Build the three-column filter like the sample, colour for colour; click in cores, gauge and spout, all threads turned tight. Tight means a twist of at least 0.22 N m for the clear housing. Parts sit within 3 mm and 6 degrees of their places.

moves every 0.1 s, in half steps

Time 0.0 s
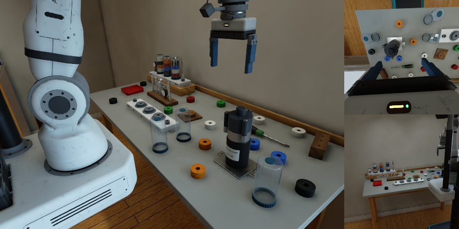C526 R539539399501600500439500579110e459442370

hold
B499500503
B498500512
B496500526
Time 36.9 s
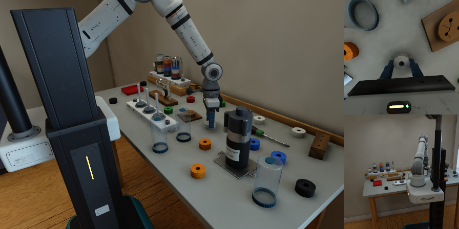C526 R534612450500600501497499600044e477480445

R485470511
R469440523
R447424538
R431428547
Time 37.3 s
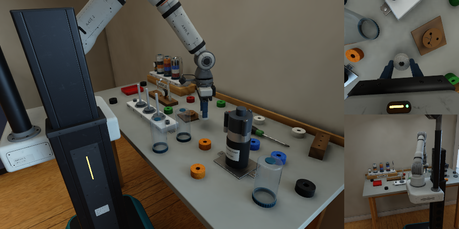C526 R526600456500600501497499600044e470471447

R423436553498498501500
R418444555
R415450559
R415452559
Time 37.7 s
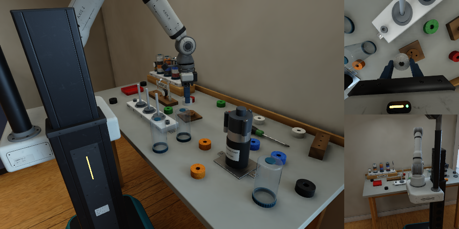C526 R509588468501600500496500600044e454458453

R415454559
R415454559501498502500
R413454560
R413452560
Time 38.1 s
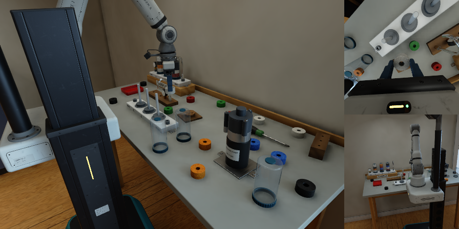C526 R490578481500600500495500600044e438450456

R413454560
R413460560501498502500
R409472561
R409486566
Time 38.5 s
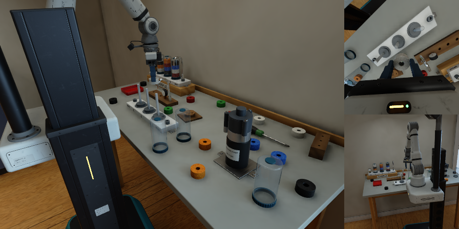C526 R471571493500600500494500600044e422444456

R408496569
R415502568500498500500
R431508551
R449514532
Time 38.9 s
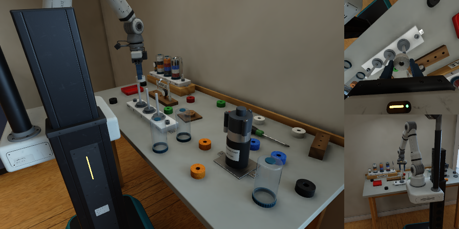C526 R455572505501600499493501600044e415443459

R470514516
R486508508
hold
hold
R500500500
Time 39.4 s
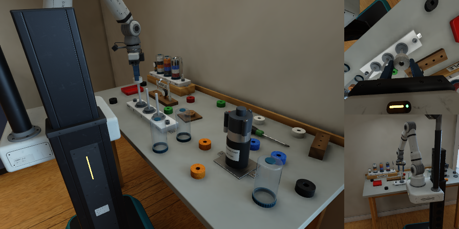C526 R452574507500600500493500600044e415443461

hold
hold
R500510500
R499520498
R500528500
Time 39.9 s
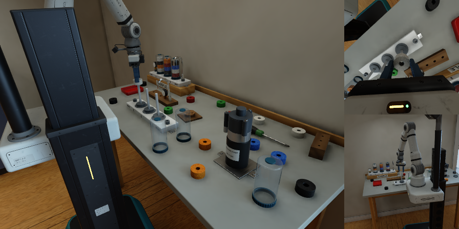C526 R452576507500600500493500600044e416444463

R500534500
R500552500
R500570500
R503580501
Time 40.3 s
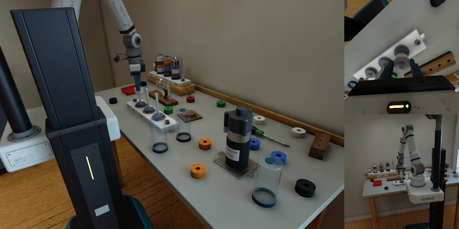C526 R452589507500600500493500600044e422448471

R502578499
R500562500
R500542500
R500522500
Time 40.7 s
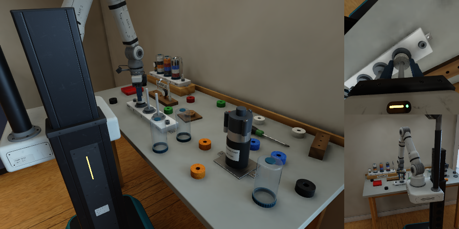C526 R452601507500600500493500600044e431455481

hold
hold
R500500500500500500510
R500500500500500500508
hold
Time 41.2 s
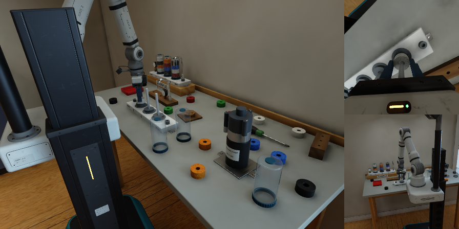C526 R452601507500600500493500600049e431456481

hold
R500494500
R502464499
R504430498500500500518
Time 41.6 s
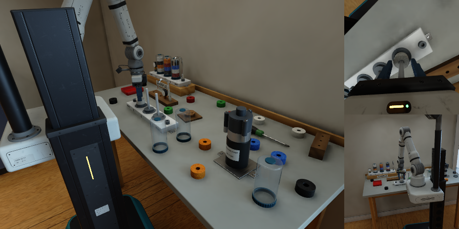C526 R452598507500600500493500600052e430454479

R507402497
R515396493
R537416476500498500500
R561444455500496500500
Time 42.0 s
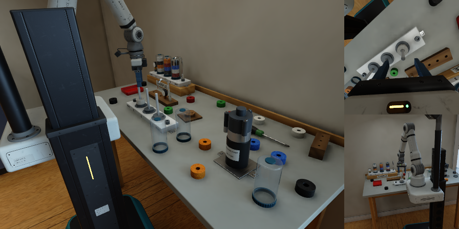C526 R456578505501600500493500600070e419445464

R573474434
R573492418498496501500
R568500409500494500500
R564502405500494500500
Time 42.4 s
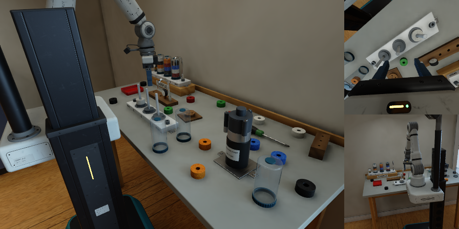C526 R471575489500600501489499599070e423444456

R560502400
R557502399497496499500
R559502403499494498500
R564502405499494498500
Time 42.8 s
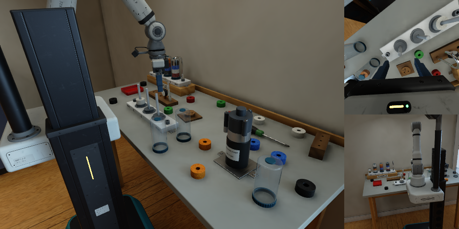C526 R483575468500600501486499599070e428444449

R569506407497494499500
R570508408498494501500
R571510410
R573510409499496498500
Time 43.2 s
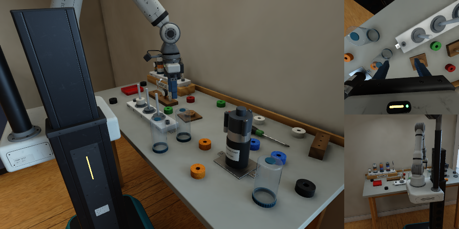C526 R498576448499600501482499598070e437448442

R573512409499494498500
R571512410499494498500
R571512410497496499500
R569516411497496499500
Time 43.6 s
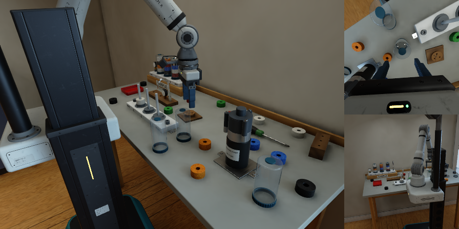C526 R513578429500600501479499598070e448453434

R558542425500496500500
R544570442500496500500
R530594464
R518604481
